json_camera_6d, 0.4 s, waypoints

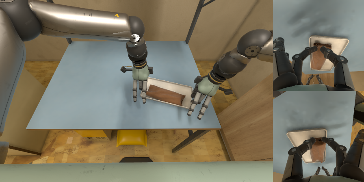R 277 35 601, -18 56 81, -28 76 -59, 16, tips 0 -18 145, 23 103 129, 0 16 147, -23 103 129. L 41 -25 640, 18 60 78, 28 -79 55, 7, tips 0 14 144, 23 -94 136, 0 -11 145, -23 -93 136. Base. Camera 576, 0 -57 -82
{"right": {"position": [0.277, 0.035, 0.601], "rotation": [0.941, 0.337, -0.018, -0.283, 0.759, -0.587], "gripper": 0.016, "thumb": [0.000, -0.018, 0.145], "index": [0.023, 0.103, 0.129], "middle": [0.000, 0.016, 0.147], "ring": [-0.023, 0.103, 0.129]}, "left": {"position": [0.041, -0.025, 0.640], "rotation": [-0.945, -0.117, 0.307, 0.276, -0.791, 0.547], "gripper": 0.007, "thumb": [0.000, 0.014, 0.144], "index": [0.023, -0.094, 0.136], "middle": [0.000, -0.011, 0.145], "ring": [-0.023, -0.093, 0.136]}, "base": [0.000, 0.000, 0.000]}

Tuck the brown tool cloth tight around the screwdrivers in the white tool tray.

{"right": {"position": [0.286, 0.028, 0.585], "rotation": [0.912, 0.401, 0.088, -0.277, 0.759, -0.589], "gripper": 0.016, "thumb": [0.000, -0.018, 0.145], "index": [0.023, 0.102, 0.130], "middle": [0.000, 0.017, 0.146], "ring": [-0.023, 0.103, 0.129]}, "left": {"position": [0.032, -0.036, 0.627], "rotation": [-0.914, -0.038, 0.405, 0.275, -0.790, 0.548], "gripper": 0.016, "thumb": [0.000, 0.018, 0.145], "index": [0.023, -0.102, 0.129], "middle": [0.000, -0.016, 0.147], "ring": [-0.023, -0.103, 0.129]}, "base": [0.000, 0.000, 0.000]}
